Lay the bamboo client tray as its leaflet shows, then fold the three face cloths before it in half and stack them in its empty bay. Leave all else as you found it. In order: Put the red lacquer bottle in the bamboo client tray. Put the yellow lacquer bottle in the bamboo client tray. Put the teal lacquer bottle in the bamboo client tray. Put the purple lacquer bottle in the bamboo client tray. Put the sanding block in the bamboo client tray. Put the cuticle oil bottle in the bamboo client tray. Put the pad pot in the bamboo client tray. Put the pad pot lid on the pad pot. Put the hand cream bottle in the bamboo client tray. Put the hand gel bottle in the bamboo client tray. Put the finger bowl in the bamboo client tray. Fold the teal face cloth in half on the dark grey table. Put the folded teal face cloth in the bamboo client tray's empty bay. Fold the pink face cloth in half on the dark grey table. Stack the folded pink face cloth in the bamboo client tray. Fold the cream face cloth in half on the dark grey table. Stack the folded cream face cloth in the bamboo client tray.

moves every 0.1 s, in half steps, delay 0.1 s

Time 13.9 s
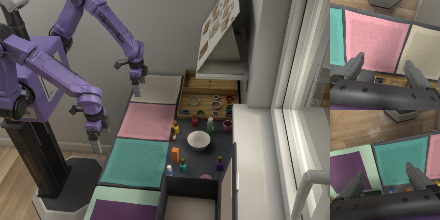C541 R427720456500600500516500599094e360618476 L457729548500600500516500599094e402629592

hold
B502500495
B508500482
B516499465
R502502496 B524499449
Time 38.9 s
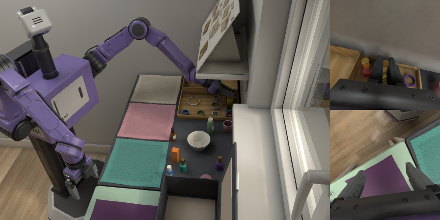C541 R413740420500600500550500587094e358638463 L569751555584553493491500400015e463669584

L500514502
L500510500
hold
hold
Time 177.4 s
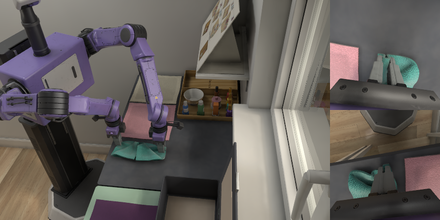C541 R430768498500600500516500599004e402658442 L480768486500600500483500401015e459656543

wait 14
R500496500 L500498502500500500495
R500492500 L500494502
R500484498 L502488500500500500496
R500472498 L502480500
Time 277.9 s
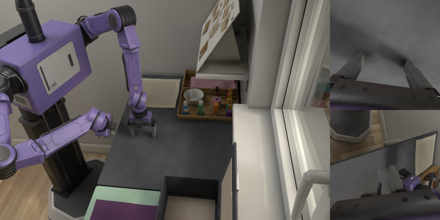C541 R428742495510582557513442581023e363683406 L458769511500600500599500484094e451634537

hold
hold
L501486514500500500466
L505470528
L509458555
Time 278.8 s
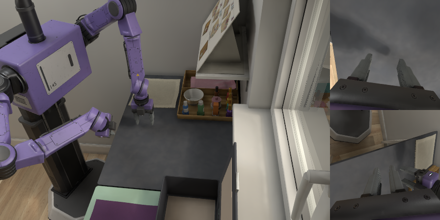C541 R428742495510582557513442581023e362683406 L461761526500600500599500484060e452626546

L518502619
L518502619
L518502615
L517502603
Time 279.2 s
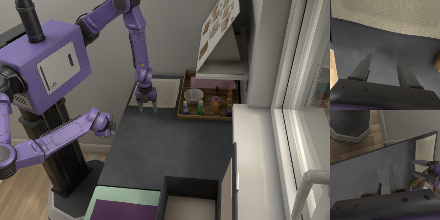C541 R428742495510582557513442581023e362683406 L464761547500600499599500484060e456623556

L514502587
L511508565
L508514546
L505522528
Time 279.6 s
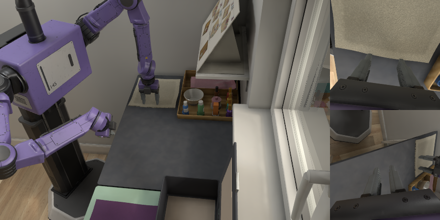C541 R428742495510582557513442581023e362683406 L467762562500600499599500484060e459623565

L501526516
L502528508
L502528504
L500520500
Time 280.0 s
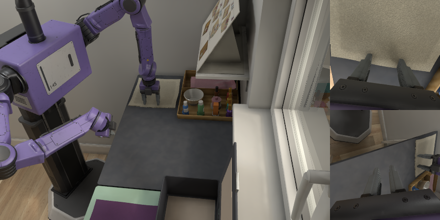C541 R428742495510582557513442581023e362683406 L467767565500600500599500484060e461627563

hold
hold
L500502500
hold
hold
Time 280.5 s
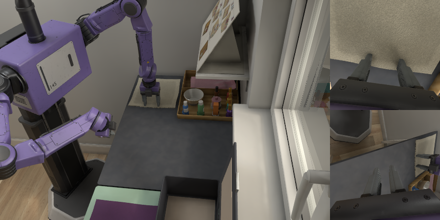C541 R428742495510582557513442581023e363683406 L467768565500600500599500484060e462630561

L500502500500500500497
hold
L500502500500500500497
hold
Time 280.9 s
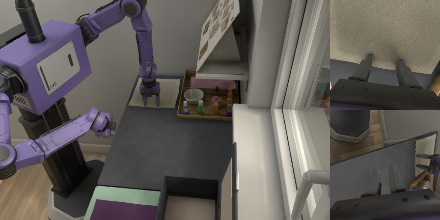C541 R428742495510582557513442581023e363683406 L467768566500600500599500484057e462630561

L500502500500500500497
hold
L502502500500500500497
hold
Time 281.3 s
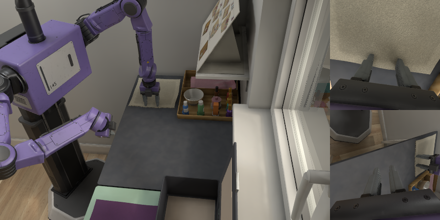C541 R428742495510582557513442581023e363683406 L467768566500600500599500484052e462630561

L502502500500500500497
hold
L500502500500500500497
hold
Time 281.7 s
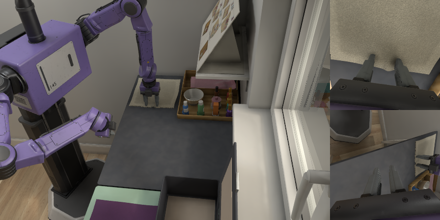C541 R428742495510582557513442581023e363683406 L467768566500600500599500484047e462630561

L500502500500500500497
hold
L502502500500500500497
hold
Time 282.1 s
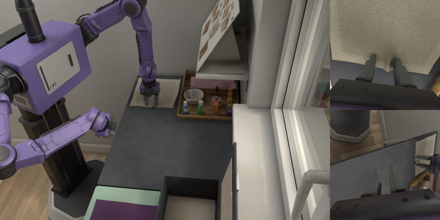C541 R428742495510582557513442581023e363683406 L467768566500600500599500484042e462630561

L502502498500500500497
hold
L500502500500500500497
hold
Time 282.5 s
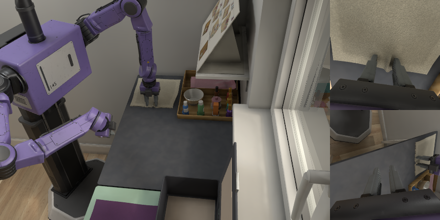C541 R428742495510582557513442581023e363683406 L467768566500600500599500484037e462630561

L500502500500500500497
hold
L500502500498500500497
hold
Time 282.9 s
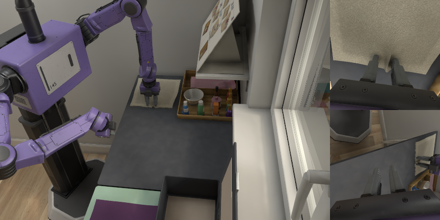C541 R428742495510582557513442581023e363683406 L467768566500600500599500484032e462630561

L500502498500500500497
hold
L500502498500500500497
hold
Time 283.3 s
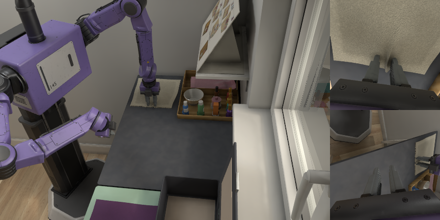C541 R428742495510582557513442581023e363683406 L467768566500600500599500484027e462630561

L500502500500500500497
hold
L500502500500500500497
hold
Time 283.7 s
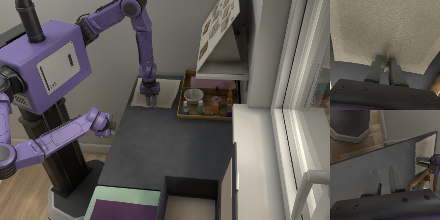C541 R428742495510582557513442581023e363683406 L467768566500600500599500484022e462630561

L500502500498500500497
hold
L500502500500500500497
hold
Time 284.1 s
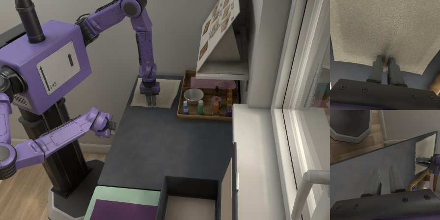C541 R428742495510582557513442581023e363683406 L467768566500600500599500484017e462630561

L498502500500500502497
hold
L498502500500500500497
hold
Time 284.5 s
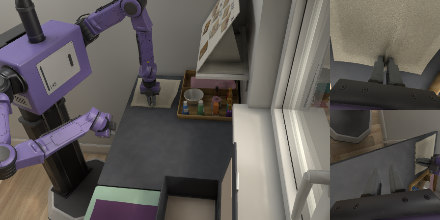C541 R428742495510582557513442581023e362683406 L467768566500600500599500484013e462630562

L496502500500500500497
hold
hold
hold
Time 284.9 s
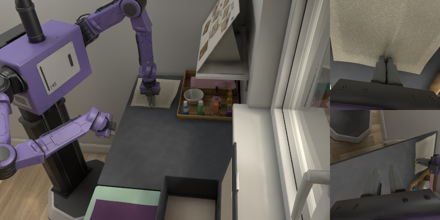C541 R428742495510582557513442581023e363683406 L467768566501600500599499484007e462630560

hold
hold
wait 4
L498500500500500502497
L498496498
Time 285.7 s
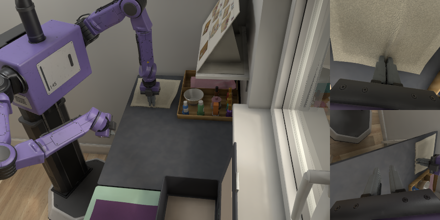C541 R428742495510582557513442581023e363683406 L467768566501600500599499484007e462630560

L496494492
L495494484
L494496466
L493496448500500500504
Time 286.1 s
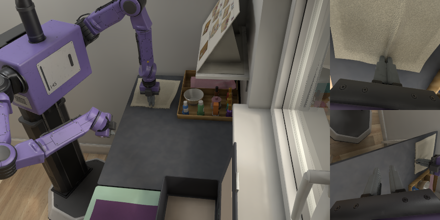C541 R428742495510582557513442581023e363683406 L467767564500600500599500484005e462629562

L491498429
L488498421
L486500417
L486500417
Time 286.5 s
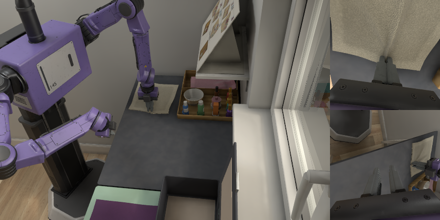C541 R428742495510582557513442581023e363683406 L465767552500600500599500484005e459628555

L486500417
L486500417
L486500417
L486500417
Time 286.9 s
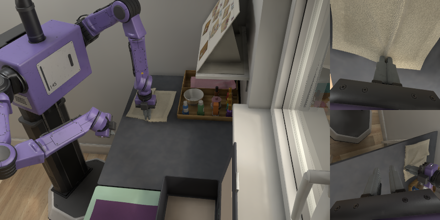C541 R428742495510582557513442581023e363683406 L463767537500600500599500484005e456629548

L486500417
L486500417
L488500421
L490500427
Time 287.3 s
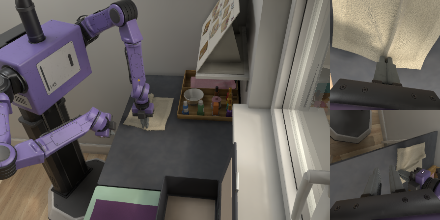C541 R428742495510582557513442581023e363683406 L460767522500600500599500484005e453630542

L491502439
L492502454
L493508470
L497510480
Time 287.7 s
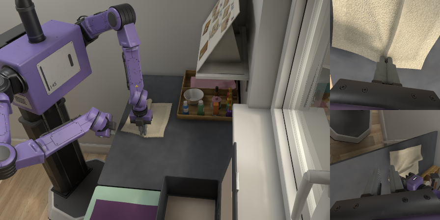C541 R428742495510582557513442581023e363683406 L459767511500600500599500484005e451633538

L498510490
L500504494
hold
hold
R502500498496494498538 L500496498498500500540
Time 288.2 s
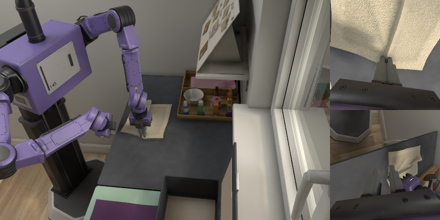C541 R428742495510582557513442581023e363683406 L458768510500600501599500484005e451634536

R504500498494488496500 L500488498498500500540
R508502500490482494500 L500480502500500500537
R510502500487476489500 L502472506
R510502500483470487500 L502456510
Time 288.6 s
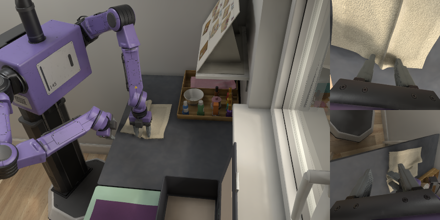C541 R428742494508583555507445583061e364683407 L458767509500600500599500484059e451633537

R512502501483468485500 L503442518
R512502501483466485500e531498514 L504438536e501446558
R514502501481466485500e531502516 L507446558
R514504503481466487500e533498516 L510466579
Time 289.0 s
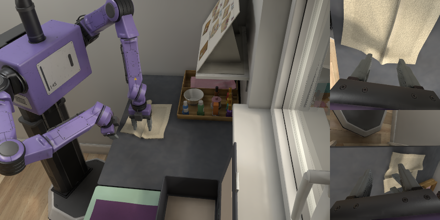C541 R431742495506588547486454588061e370681409 L459757513500600500599500484059e450625544

R516504505483466487500 L514484589
R518506507483466489500 L513494593
R520506509485464489500 L513496593
R521508511485464489500 L511498595
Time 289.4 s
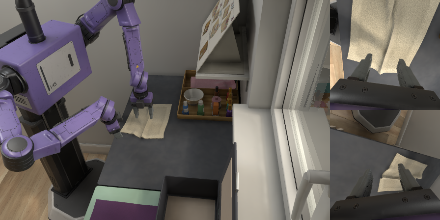C541 R433743495504592538464466587061e376681412 L461753528500600500599500484059e451619554

R523508513484464491500e541500528 L513498595
R525508517484464491500e544502534 L511498597
R525510521484464493500e544504536 L513498593
R527510523486462493500 L512498587
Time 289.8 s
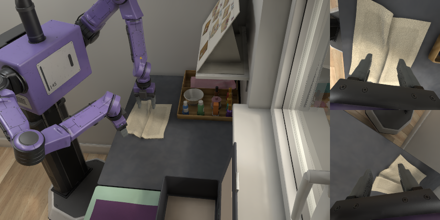C541 R438745498501596529443477579061e384680417 L463752545500600500599500484059e453616564

R529512523486462493500 L510498577
R531510524486462495500 L507498560
R529512525486462495500 L506498542
R529512525486462495500e540504550 L503500524
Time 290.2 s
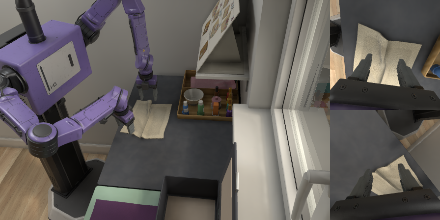C541 R443747502499598521425485564061e392680425 L465752559500600500599500484059e453615573

R529512525486462495500e536508550 L502500510
R531512526486462495500e532510550
R531512524486464493500
R531510524486464493500
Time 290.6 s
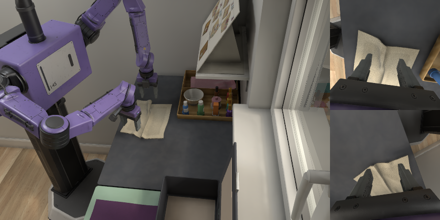C541 R448749506497599512411492545061e399681434 L466752562500600500599500484059e454615575

R529510523488466495500
R525508519490470496500
R521508515490476496500
R515506511492482496500
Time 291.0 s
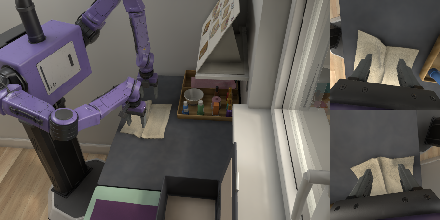C541 R453751511498600504403498525061e404681443 L466752562500600500599500484059e454615575

R510504508494488498500
hold
R502500502500496500500
hold
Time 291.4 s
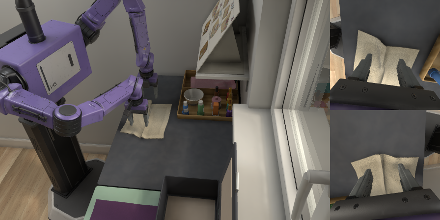C541 R456752512500600500401500517061e406681447 L466752562500600500599500484059e454615575

hold
hold
L498514502500500500485
L496530502
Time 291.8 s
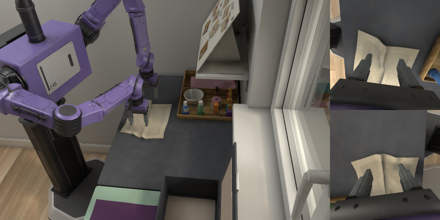C541 R456752512500600500401500516061e406681447 L466752562500600500599500484059e454615575

L494546504
L496552504
L496548504
L496540502
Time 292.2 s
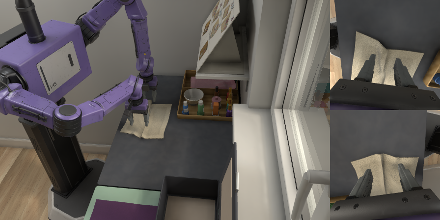C541 R456752512500600500401500516061e406681447 L465759563500600500599500484044e457620567

L498532500
L498528500
L500524500
L500522500
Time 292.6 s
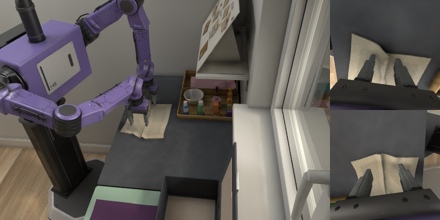C541 R456752512500600500401500516061e406681447 L464766563500600500599500484044e460627559

L500516500
hold
hold
hold
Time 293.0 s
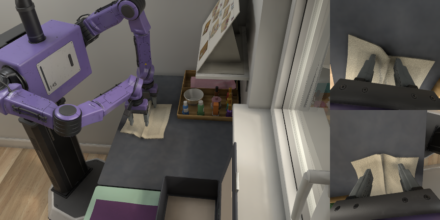C541 R456752512500600500401500516061e406681447 L464768563500600500599500484044e460630556

hold
L500502500500500500540
L500502500500500500540
L500502500500500500540
L500502500500500500520
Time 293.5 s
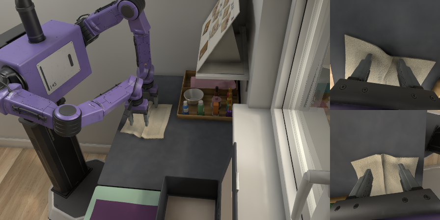C541 R456752512500600500401500516061e406681447 L464768563500600500599500484074e460630556

hold
hold
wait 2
R500514502500500500484e498514504 L502494502
R502530504e498522508 L502488502
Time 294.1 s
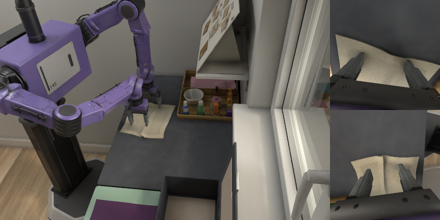C541 R456752512500600500401500516061e406681447 L464768563500600500599500484093e460630556

R502546506e497530514 L508486502
R502550506e497528514 L512488501
R500536504 L510492498
hold
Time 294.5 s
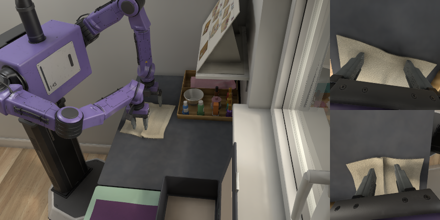C541 R456760513500600500401500516045e406685449 L466766563500600500599500484094e460628559

hold
hold
hold
R500512500 L506500500500500500478
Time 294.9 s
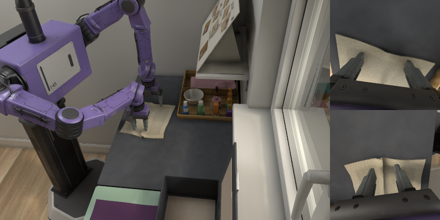C541 R456761513500600500401500516045e405687449 L466766563500600500599500484094e460627561

R500524502 L510502498
R500530502 L510508498
R500528502 L506512498
R500526498 L502514500
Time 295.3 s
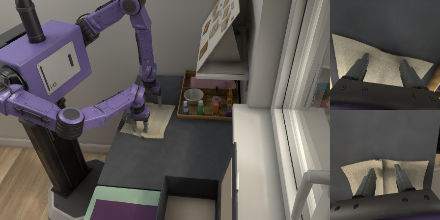C541 R456765514500600500401500516045e405688450 L468767563500600500599500484072e461628562

R500524498e496518506 L502510498
L500506500
R500506500
L500502500
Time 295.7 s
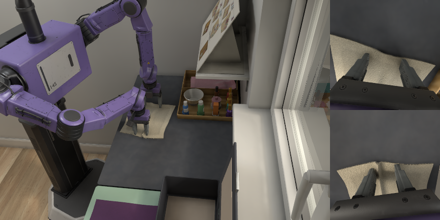C541 R456768514500600500401500516045e405690451 L468768563500600500599500484072e462630561

R500502500
hold
R500502500500500500530
hold
hold
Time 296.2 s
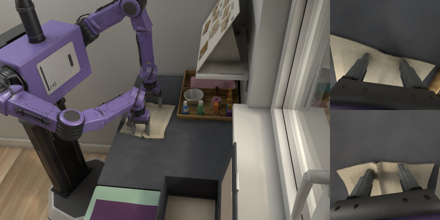C541 R456768514500600500401500516073e405691451 L468768563500600500599500484072e462630561

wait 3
R500496500500502500500 L500498500500502500500
R500492500500506500500 L500494500500506500500
R500492498500516500500 L500494502500514500500
R500496496500524500500 L500496504500520500500
